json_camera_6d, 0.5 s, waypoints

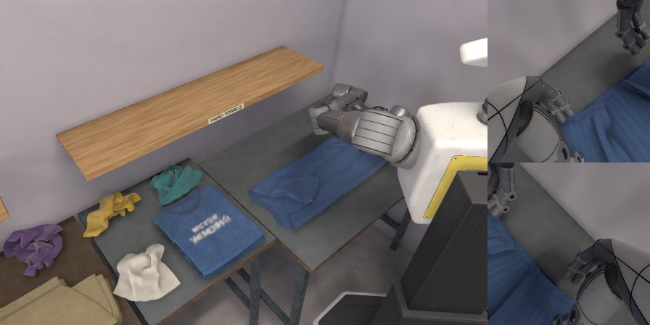R 647 -82 1697, -5 77 63, 57 -50 65, 54, tips 13 16 134, 25 85 135, 7 86 135, -12 86 131. L 508 -170 1790, -5 77 64, -80 35 -48, 54, tips 13 -16 134, 25 -86 135, 7 -86 135, -11 -86 131. Base. Camera 1139, 0 -74 -67
{"right": {"position": [0.647, -0.082, 1.697], "rotation": [-0.818, -0.392, 0.420, 0.573, -0.498, 0.651], "gripper": 0.054, "thumb": [0.013, 0.016, 0.134], "index": [0.025, 0.085, 0.135], "middle": [0.007, 0.086, 0.135], "ring": [-0.012, 0.086, 0.131]}, "left": {"position": [0.508, -0.170, 1.790], "rotation": [0.593, 0.539, -0.599, -0.804, 0.347, -0.483], "gripper": 0.054, "thumb": [0.013, -0.016, 0.134], "index": [0.025, -0.086, 0.135], "middle": [0.007, -0.086, 0.135], "ring": [-0.011, -0.086, 0.131]}, "base": [0.000, 0.000, 0.000]}

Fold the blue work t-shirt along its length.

{"right": {"position": [0.649, -0.072, 1.704], "rotation": [-0.740, -0.453, 0.497, 0.670, -0.436, 0.600], "gripper": 0.054, "thumb": [0.013, 0.017, 0.134], "index": [0.025, 0.086, 0.135], "middle": [0.007, 0.086, 0.135], "ring": [-0.012, 0.085, 0.131]}, "left": {"position": [0.536, -0.170, 1.813], "rotation": [0.539, 0.567, -0.623, -0.839, 0.296, -0.456], "gripper": 0.054, "thumb": [0.013, -0.016, 0.134], "index": [0.025, -0.085, 0.135], "middle": [0.007, -0.086, 0.135], "ring": [-0.011, -0.086, 0.131]}, "base": [0.000, 0.000, 0.000]}
